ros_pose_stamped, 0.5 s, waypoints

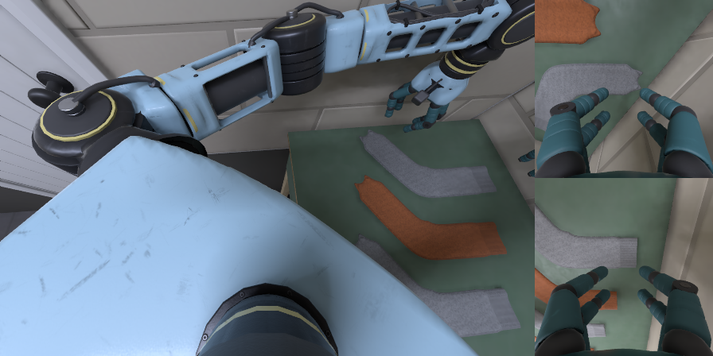R 618 -354 279, 0 0 -100, 69 -73 0, 40, tips 19 -28 131, 19 28 131, -19 28 131, -19 -28 131. L 546 -50 278, 0 0 -100, 24 97 0, 40, tips 19 28 131, 19 -28 131, -19 -28 131, -19 28 131. Base. Head 38 70. Camera 98 32 658, 27 21 -94, 62 -79 0
right_pose: {position: {x: 0.6180, y: -0.3535, z: 0.2789}, orientation: {x: -0.929, y: -0.370, z: 0.002, w: 0.001}}
right_gripper: {position: 0.0395}
right_thumb: {thumb_x: 0.0186, thumb_y: -0.0281, thumb_z: 0.1309}
right_index: {index_x: 0.0186, index_y: 0.0276, index_z: 0.1309}
right_middle: {middle_x: -0.0186, middle_y: 0.0276, middle_z: 0.1309}
right_ring: {ring_x: -0.0186, ring_y: -0.0276, ring_z: 0.1309}
left_pose: {position: {x: 0.5463, y: -0.0497, z: 0.2779}, orientation: {x: -0.120, y: -0.993, z: 0.001, w: 0.000}}
left_gripper: {position: 0.0396}
left_thumb: {thumb_x: 0.0186, thumb_y: 0.0281, thumb_z: 0.1310}
left_index: {index_x: 0.0186, index_y: -0.0277, index_z: 0.1311}
left_middle: {middle_x: -0.0186, middle_y: -0.0277, middle_z: 0.1311}
left_ring: {ring_x: -0.0186, ring_y: 0.0277, ring_z: 0.1311}
base: {forward: 0.0000, left: 0.0000, turn_left: 0.000}
head: {pan: 0.667, tilt: 1.221}

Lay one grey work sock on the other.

right_pose: {position: {x: 0.6178, y: -0.3537, z: 0.2289}, orientation: {x: -0.929, y: -0.370, z: 0.002, w: 0.001}}
right_gripper: {position: 0.0401}
right_thumb: {thumb_x: 0.0186, thumb_y: -0.0285, thumb_z: 0.1314}
right_index: {index_x: 0.0186, index_y: 0.0280, index_z: 0.1307}
right_middle: {middle_x: -0.0186, middle_y: 0.0280, middle_z: 0.1307}
right_ring: {ring_x: -0.0186, ring_y: -0.0280, ring_z: 0.1307}
left_pose: {position: {x: 0.5460, y: -0.0498, z: 0.2281}, orientation: {x: -0.120, y: -0.993, z: 0.001, w: 0.001}}
left_gripper: {position: 0.0399}
left_thumb: {thumb_x: 0.0186, thumb_y: 0.0278, thumb_z: 0.1313}
left_index: {index_x: 0.0186, index_y: -0.0279, index_z: 0.1316}
left_middle: {middle_x: -0.0186, middle_y: -0.0279, middle_z: 0.1316}
left_ring: {ring_x: -0.0186, ring_y: 0.0279, ring_z: 0.1316}
base: {forward: -0.0001, left: 0.0000, turn_left: 0.000}
